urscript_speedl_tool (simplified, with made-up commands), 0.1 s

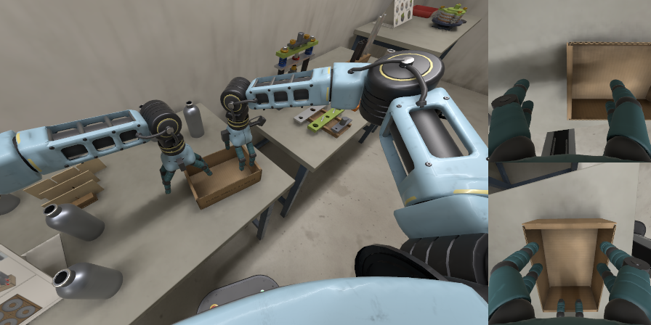R -16 468 398, 0 100 0, 48 0 -88, 87, tips 18 -52 131, 19 51 131, -19 51 131, -19 -52 131. L -177 472 310, 1 100 0, 88 0 48, 112, tips 19 66 132, 19 -66 131, -19 -66 131, -19 66 131. Base. Camera 573, 0 79 61, 100 0 0

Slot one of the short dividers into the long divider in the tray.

right: speedl(in_tool([-0.001, 0.001, -0.017, 0.00, 0.00, 0.00]), a=5)
right: rq_move(56)
right: set_thumb([0.000, 0.000, 0.000])
right: set_index([0.000, 0.000, 0.000])
right: set_middle([0.000, 0.000, 0.000])
right: set_ring([0.000, 0.000, 0.000])
left: speedl(in_tool([-0.003, -0.002, -0.015, 0.00, 0.00, 0.00]), a=5)
left: rq_move(0)
left: set_thumb([0.000, 0.000, 0.000])
left: set_index([0.000, 0.000, 0.000])
left: set_middle([0.000, 0.000, 0.000])
left: set_ring([0.000, 0.000, 0.000])
set_base([0.000, 0.000, 0.00])
